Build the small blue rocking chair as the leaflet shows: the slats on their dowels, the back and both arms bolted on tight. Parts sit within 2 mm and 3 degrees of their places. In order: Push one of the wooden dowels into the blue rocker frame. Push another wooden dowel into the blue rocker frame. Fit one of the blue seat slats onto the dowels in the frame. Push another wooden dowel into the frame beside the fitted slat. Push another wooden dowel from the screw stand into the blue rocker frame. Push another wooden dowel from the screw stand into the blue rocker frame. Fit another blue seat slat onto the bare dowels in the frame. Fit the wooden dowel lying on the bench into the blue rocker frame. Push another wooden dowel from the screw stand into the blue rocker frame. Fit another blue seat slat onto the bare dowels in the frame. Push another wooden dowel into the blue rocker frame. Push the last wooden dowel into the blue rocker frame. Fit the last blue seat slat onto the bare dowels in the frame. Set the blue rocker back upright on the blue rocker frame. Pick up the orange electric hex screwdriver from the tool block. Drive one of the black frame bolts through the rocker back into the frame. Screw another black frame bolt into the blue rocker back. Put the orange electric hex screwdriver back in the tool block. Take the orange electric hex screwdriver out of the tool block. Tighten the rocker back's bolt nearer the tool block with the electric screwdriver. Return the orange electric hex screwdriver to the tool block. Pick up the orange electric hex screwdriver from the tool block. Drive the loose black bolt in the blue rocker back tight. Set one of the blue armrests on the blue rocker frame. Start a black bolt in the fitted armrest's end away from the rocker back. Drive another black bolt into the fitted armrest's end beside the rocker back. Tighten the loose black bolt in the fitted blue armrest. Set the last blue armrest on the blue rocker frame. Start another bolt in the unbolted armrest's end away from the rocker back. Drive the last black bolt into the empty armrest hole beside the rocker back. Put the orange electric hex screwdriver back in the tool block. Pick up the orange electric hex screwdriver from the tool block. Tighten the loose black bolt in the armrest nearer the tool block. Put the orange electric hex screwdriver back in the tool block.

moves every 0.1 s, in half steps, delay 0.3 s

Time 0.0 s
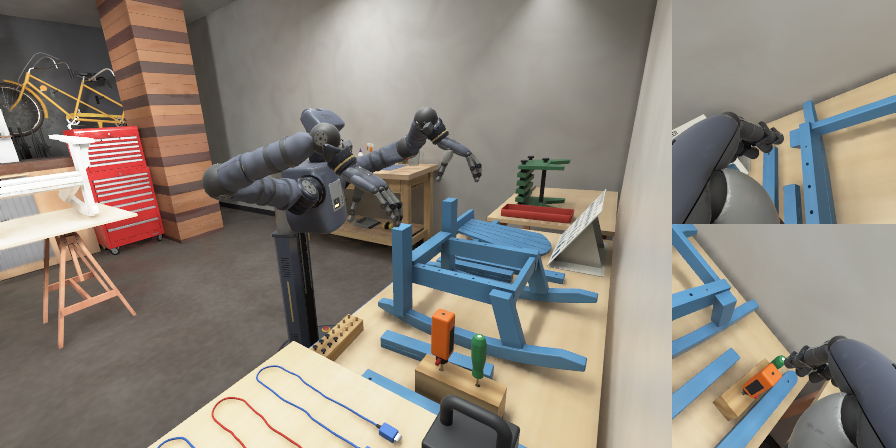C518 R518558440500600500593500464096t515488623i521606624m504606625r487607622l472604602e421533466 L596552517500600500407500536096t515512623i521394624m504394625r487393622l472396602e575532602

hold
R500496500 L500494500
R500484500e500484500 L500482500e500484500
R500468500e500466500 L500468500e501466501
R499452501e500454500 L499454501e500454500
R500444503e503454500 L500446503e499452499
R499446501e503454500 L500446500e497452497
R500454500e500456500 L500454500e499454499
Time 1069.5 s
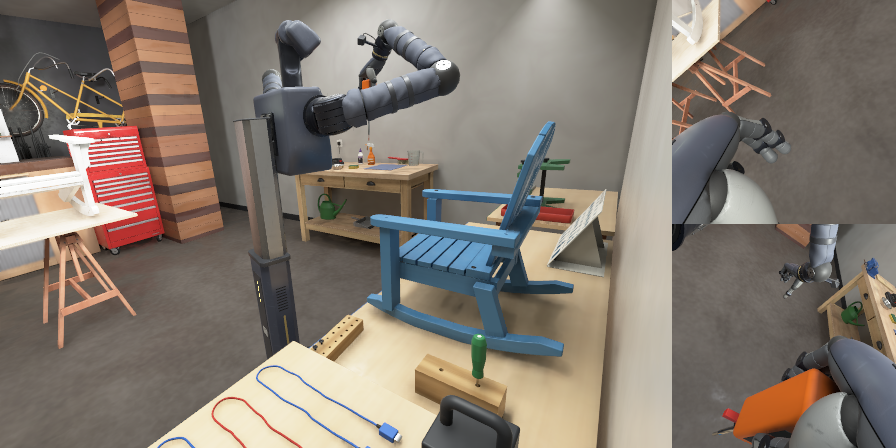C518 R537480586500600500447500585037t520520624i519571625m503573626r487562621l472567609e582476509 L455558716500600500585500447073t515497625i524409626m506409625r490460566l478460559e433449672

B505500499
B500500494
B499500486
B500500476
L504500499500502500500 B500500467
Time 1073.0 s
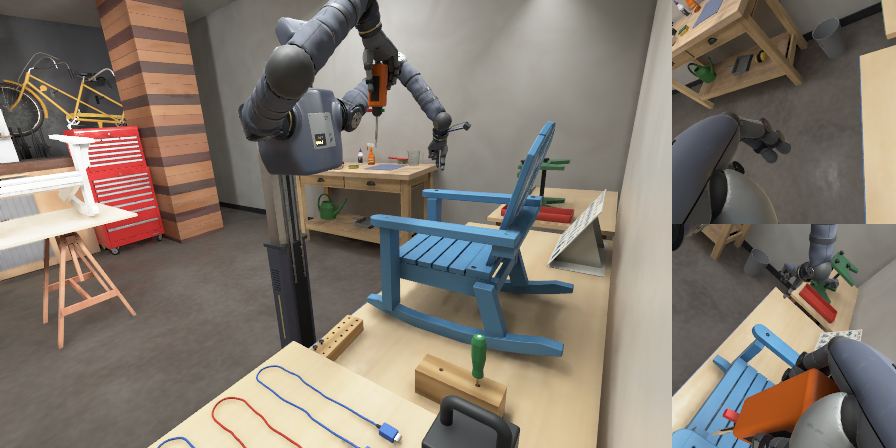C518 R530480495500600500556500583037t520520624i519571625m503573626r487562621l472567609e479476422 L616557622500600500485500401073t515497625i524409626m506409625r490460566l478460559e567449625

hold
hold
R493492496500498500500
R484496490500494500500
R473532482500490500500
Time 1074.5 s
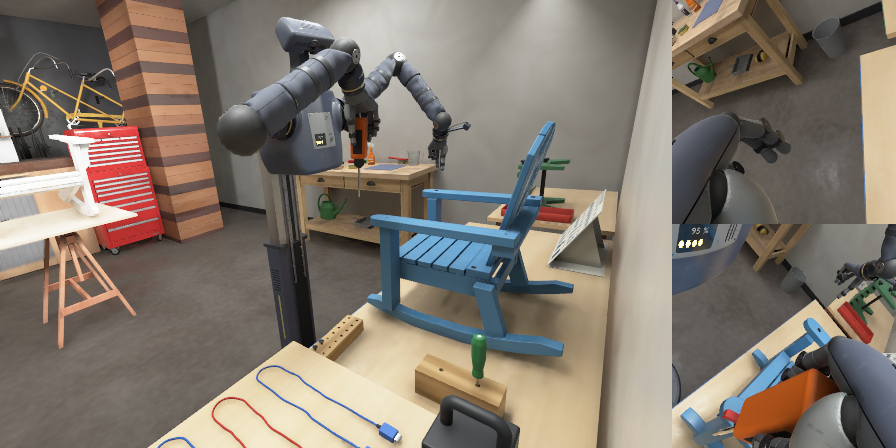C518 R512518481502600500535499594038t520520624i520571625m504573626r488562621l472567609e450504413 L616557622500600500485500401073t515497625i524409626m506409625r490460566l478460559e567448625

R459596470500484500500
R459596470500484500500e426504514
R459594470499484499500
R459594468499484499500
R459596468499484499500
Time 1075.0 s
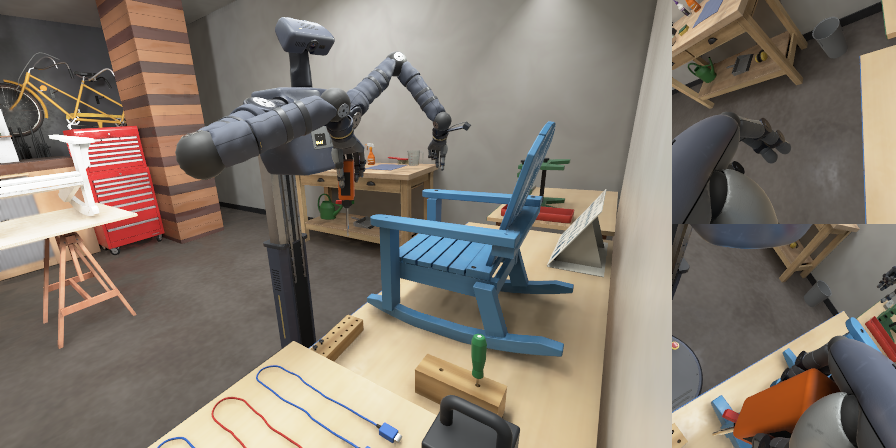C518 R501545473503600501521499598037t520520624i520571625m504573626r488562621l472567609e428511416 L616557622500600500485500401073t515497625i524409626m506409625r490460566l478460559e567448625

R459596470501484499500
R459596470501484499500
R459596470499484499500i500484496r501500500
R459594470499484499500
R459594470499484499500
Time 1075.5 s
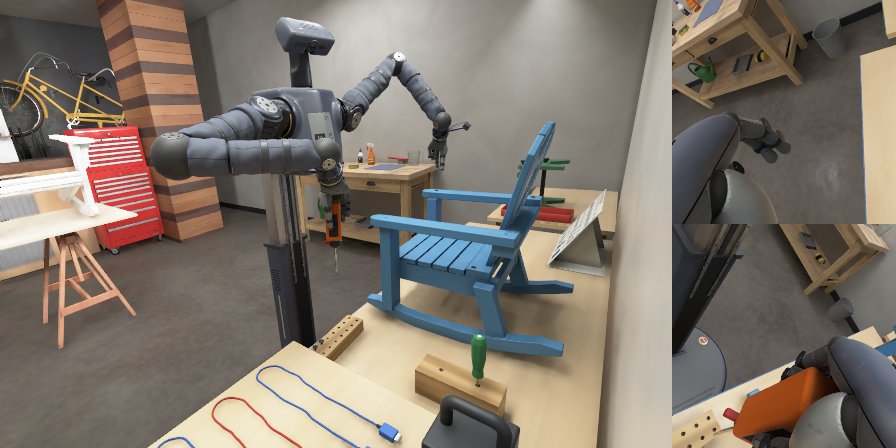C518 R490571465504600502506498600037t520521624i520572625m504573626r488560620l472567609e416511420 L616557622500600500485500401073t515497625i524409626m506409625r490460566l478460559e567448625

R460594469499484499500
R462592470499484499500
R466584475499486499500
R479568484
R492550494500496500500
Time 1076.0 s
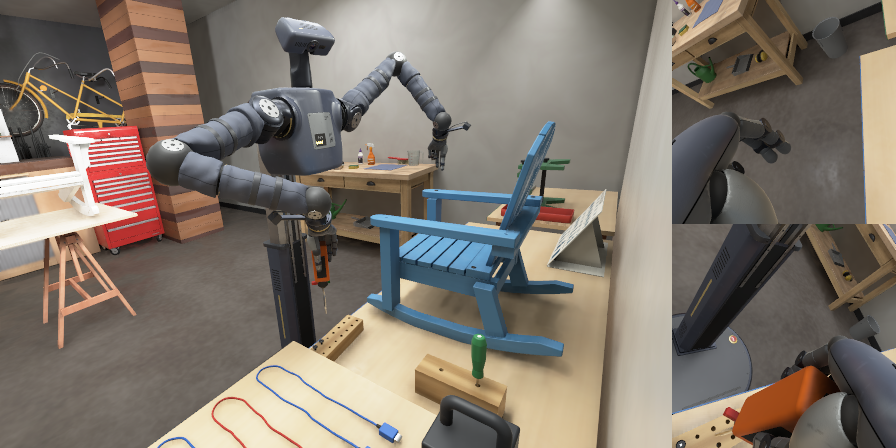C518 R479597457505600501492499600037t520521624i520572625m504573626r488561620l472567609e413516422 L616557622500600500485500401073t515497625i524409626m506409625r490460566l478460559e567448625

R499526499
hold
Rt500528492
hold
hold
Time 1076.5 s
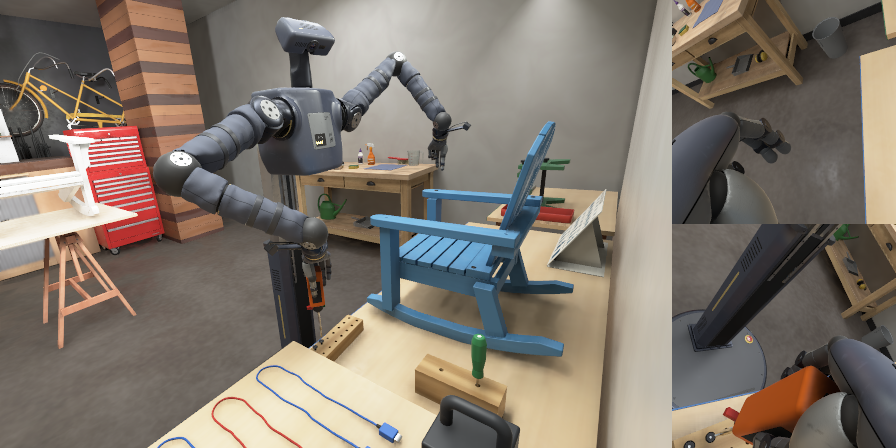C518 R477609454505600502487499599037t520521624i520572625m504573626r488561620l472567609e415520423 L616557622500600500485500401073t515497625i524409626m506409625r490460566l478460559e567448625

R501504499499500501500e506500497
R503510497499500504500e513504496
R503508500
R501504501
Rt501528492r499501500
hold
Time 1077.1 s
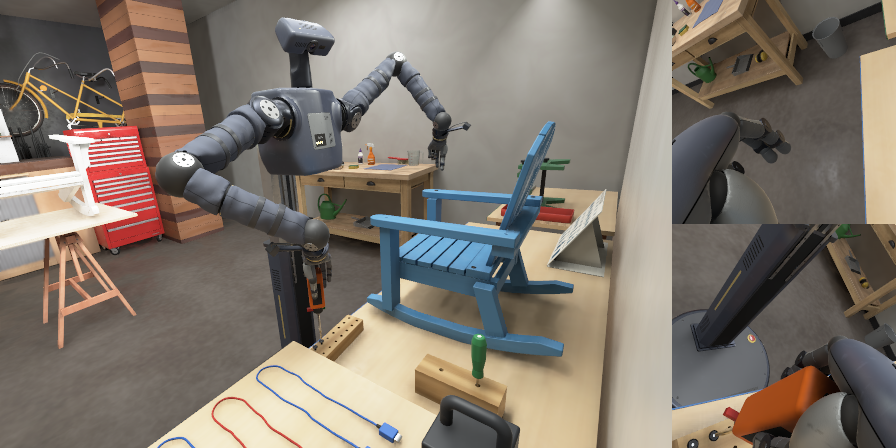C518 R477611454503600501487499599037t520521624i520572625m504573626r488561620l472567609e416521422 L616557622500600500485500401073t515497625i524409626m506409625r490460566l478460559e567449625

hold
R499500499
R499504499
R500504500
R501504501
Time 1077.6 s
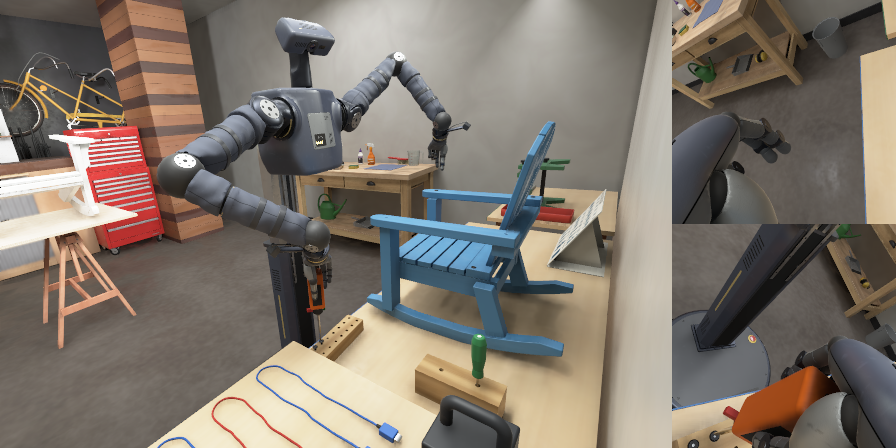C518 R477611454504600501487499599037t521521624i520572625m504573626r487561620l472567609e417521423 L616557622500600500485500401073t515497625i524409626m506409625r490460566l478460559e567449625

R500506500
R499510501
R497510500
R499510499i500483496r501499500
Rt500529491i500482496
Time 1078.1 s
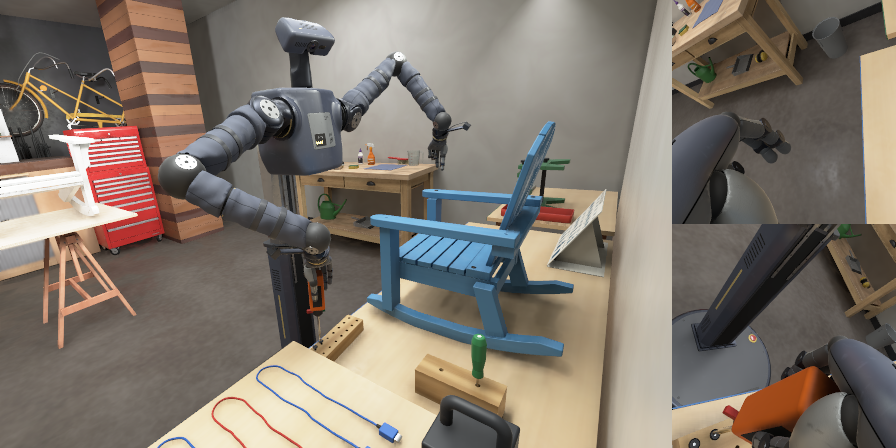C518 R477612454504600501487499599036t521521624i520572625m504573626r487561620l472567609e417522423 L616557623500600500485500401073t515497625i524409626m506409625r490460566l478460559e567448625

Rt500530490
Ri500482495r500501500
hold
Ri500481495
Rt500531490m500488497r500499500
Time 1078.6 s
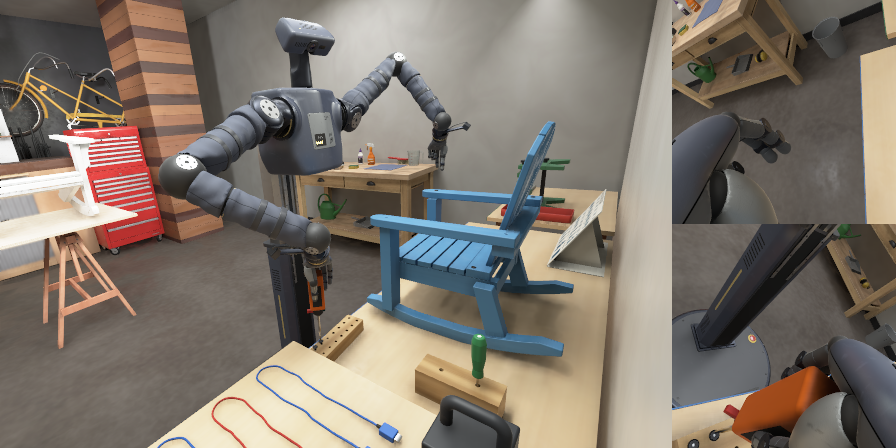C518 R477612454504600502487499599036t521521624i520572625m504572625r488561620l472567609e417522423 L616558623500600500485500401073t515497625i524409626m506409625r490460566l478460559e567449625

hold
R500508497
R501508499t499532490i500480495r500501501
R500508503
R497508503t498531490r500502501
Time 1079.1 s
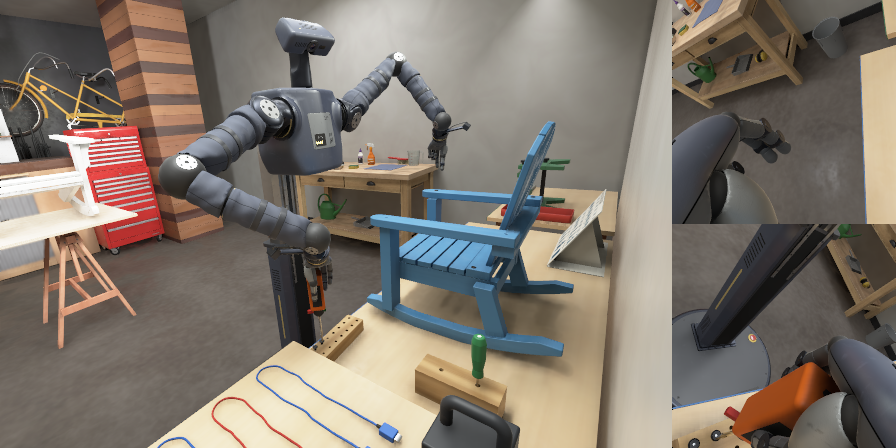C518 R477612454504600501487500599036t522522624i520572625m503572626r488560620l472567609e417522423 L616557623500600500485500401073t515497625i524409626m506409625r490460566l478460559e567449625

R494508503t498530491i500481495r500502500
R494508500
R496508499t498529491r500501500
R497508494t497528491r500499500
hold
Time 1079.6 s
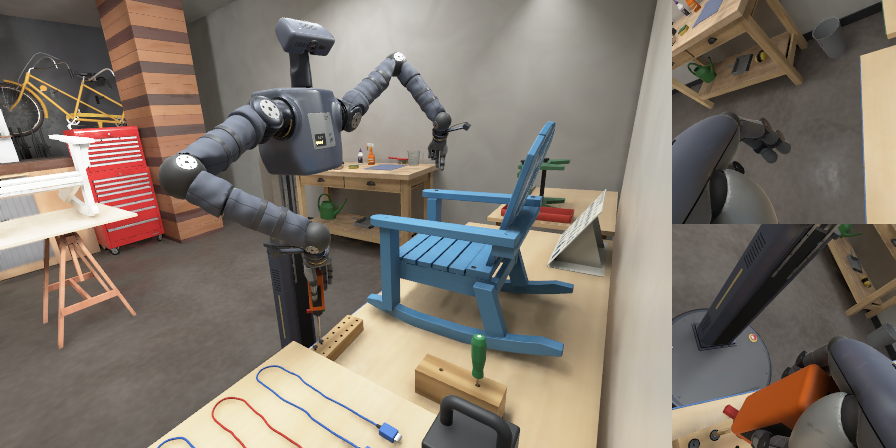C518 R477612455504600501487500599036t522522624i519573626m503572626r488561620l472567609e417522423 L616557623500600500485500401073t515497625i524409626m506409625r490460566l478460559e567449625

R500508494
R501508496r500502501
hold
R499508499
hold
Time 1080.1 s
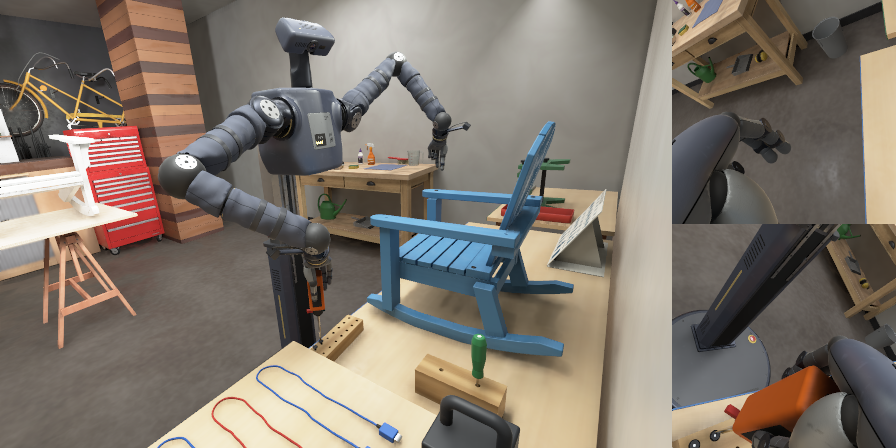C518 R477612454504600502487499599036t521522624i519572625m503572626r488561620l472567609e417522423 L616557623500600500485500401073t515497625i524409626m506409625r490460566l478460559e567449625

hold
hold
R499506499
R497498500
R499490501
